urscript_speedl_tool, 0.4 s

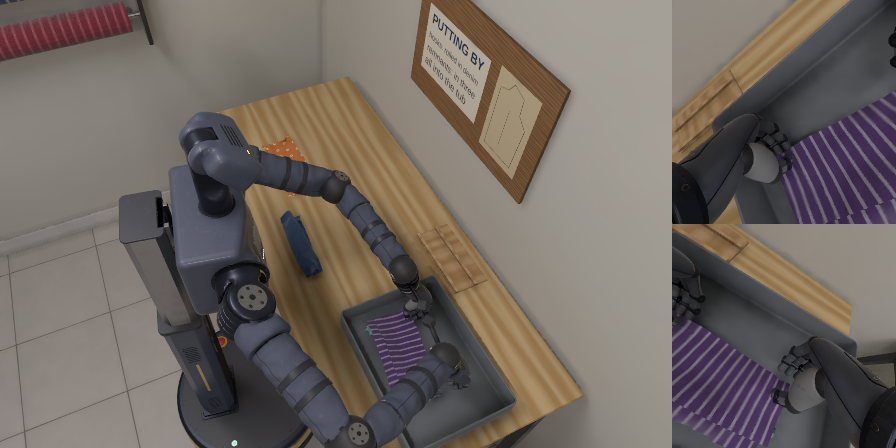R 285 1350 542, -31 95 0, 90 30 31, 26, tips 15 26 124, 21 67 125, 4 67 125, -12 68 122, -28 70 109. L 228 1384 730, -29 94 -20, -89 -34 -29, 4, tips 16 -41 121, 21 -60 124, 4 -61 124, -13 -60 121, -28 -62 110. Base. Camera 1414, 1 79 61, 100 -1 0

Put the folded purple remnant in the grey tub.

speedl(in_tool([0.000, 0.000, 0.000, 0.00, 0.00, 0.00]), a=5) # right
rq_move(185) # right
set_thumb([0.000, 0.000, 0.000]) # right
set_index([0.000, 0.000, 0.000]) # right
set_middle([0.000, 0.000, 0.000]) # right
set_ring([0.000, 0.000, 0.000]) # right
set_little([0.000, 0.000, 0.000]) # right
speedl(in_tool([0.001, 0.000, -0.002, 0.00, 0.00, 0.00]), a=5) # left
rq_move(241) # left
set_thumb([0.001, -0.021, -0.001]) # left
set_index([0.000, 0.012, 0.001]) # left
set_middle([0.000, 0.008, -0.001]) # left
set_ring([0.000, 0.009, 0.000]) # left
set_little([0.000, 0.009, 0.000]) # left
set_base([0.000, 0.000, 0.000])
